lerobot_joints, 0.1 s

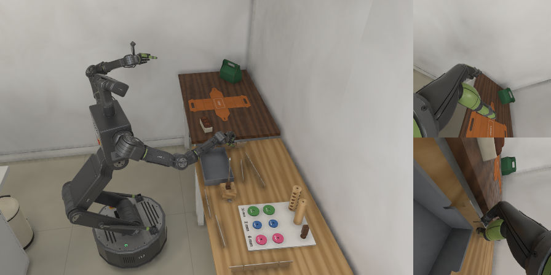R joints 55 13 -26 51 51 -50 -75, 734 -158 32, 58 -16 -80, 36 93 8, 0, tips 15 39 125, 23 51 126, 6 54 125, -10 40 64, -21 39 58. L joints 6 101 30 124 -128 92 -21, 441 473 451, 97 3 -25, 10 -97 24, 96, tips 15 12 123, 21 -106 124, 4 -106 125, -13 -107 122, -28 -104 102. Torso joints 342. Base. Camera -196 -1592 1441, 36 70 -62, 89 -45 1
{"right_j1.pos": 54.8, "right_j2.pos": 12.5, "right_j3.pos": -26.0, "right_j4.pos": 51.1, "right_j5.pos": 50.6, "right_j6.pos": -50.3, "right_j7.pos": -75.2, "right_grip.pos": 0, "right_thumb_x.pos": 14.5, "right_thumb_y.pos": 39.5, "right_thumb_z.pos": 124.5, "right_index_x.pos": 22.9, "right_index_y.pos": 51.5, "right_index_z.pos": 126.1, "right_middle_x.pos": 6.4, "right_middle_y.pos": 53.6, "right_middle_z.pos": 125.3, "right_ring_x.pos": -9.8, "right_ring_y.pos": 40.1, "right_ring_z.pos": 63.9, "right_little_x.pos": -21.4, "right_little_y.pos": 39.3, "right_little_z.pos": 57.6, "left_j1.pos": 6.2, "left_j2.pos": 100.7, "left_j3.pos": 30.3, "left_j4.pos": 124.1, "left_j5.pos": -127.7, "left_j6.pos": 91.5, "left_j7.pos": -20.6, "left_grip.pos": 100, "left_thumb_x.pos": 15.0, "left_thumb_y.pos": 12.0, "left_thumb_z.pos": 123.1, "left_index_x.pos": 21.1, "left_index_y.pos": -105.6, "left_index_z.pos": 124.2, "left_middle_x.pos": 3.9, "left_middle_y.pos": -106.2, "left_middle_z.pos": 125.3, "left_ring_x.pos": -12.6, "left_ring_y.pos": -106.9, "left_ring_z.pos": 121.5, "left_little_x.pos": -28.2, "left_little_y.pos": -104.4, "left_little_z.pos": 102.2, "t1.pos": 342.3, "forward.pos": 0.0, "left.pos": 0.0, "turn_left.pos": 0.0}

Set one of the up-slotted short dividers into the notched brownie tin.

{"right_j1.pos": 55.3, "right_j2.pos": 12.8, "right_j3.pos": -26.0, "right_j4.pos": 52.4, "right_j5.pos": 50.2, "right_j6.pos": -51.6, "right_j7.pos": -73.9, "right_grip.pos": 0, "right_thumb_x.pos": 17.5, "right_thumb_y.pos": 63.5, "right_thumb_z.pos": 114.5, "right_index_x.pos": 20.9, "right_index_y.pos": 40.5, "right_index_z.pos": 121.1, "right_middle_x.pos": 5.4, "right_middle_y.pos": 42.6, "right_middle_z.pos": 120.3, "right_ring_x.pos": -9.8, "right_ring_y.pos": 40.1, "right_ring_z.pos": 60.9, "right_little_x.pos": -20.4, "right_little_y.pos": 40.3, "right_little_z.pos": 54.7, "left_j1.pos": 6.3, "left_j2.pos": 100.6, "left_j3.pos": 30.3, "left_j4.pos": 124.1, "left_j5.pos": -127.8, "left_j6.pos": 91.6, "left_j7.pos": -20.7, "left_grip.pos": 100, "left_thumb_x.pos": 15.0, "left_thumb_y.pos": 11.9, "left_thumb_z.pos": 123.1, "left_index_x.pos": 21.1, "left_index_y.pos": -105.6, "left_index_z.pos": 124.2, "left_middle_x.pos": 3.9, "left_middle_y.pos": -106.2, "left_middle_z.pos": 125.3, "left_ring_x.pos": -12.6, "left_ring_y.pos": -106.9, "left_ring_z.pos": 121.5, "left_little_x.pos": -28.2, "left_little_y.pos": -104.4, "left_little_z.pos": 102.2, "t1.pos": 342.3, "forward.pos": 0.0, "left.pos": -0.2, "turn_left.pos": 0.0}
